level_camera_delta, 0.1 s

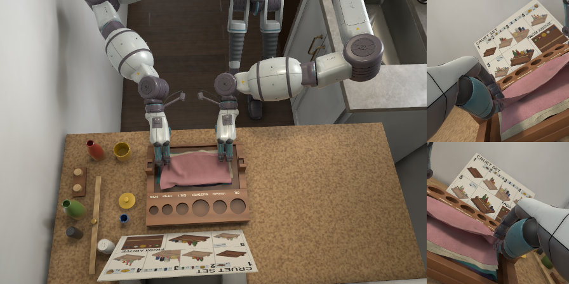R -138 1141 441, 5 87 -49, 5 -49 -87, 0, tips 19 57 151, 30 72 154, 6 73 153. L 74 1139 453, 3 87 -49, -5 49 87, 0, tips 21 -51 152, 30 -69 154, 6 -68 153. Base. Camera 1214, 3 91 41, 100 -3 0

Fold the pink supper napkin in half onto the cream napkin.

R500502501499500500501t504508497i499492497m500500500 L501502500499500500500t500498499i500502499m500500500 B500500500
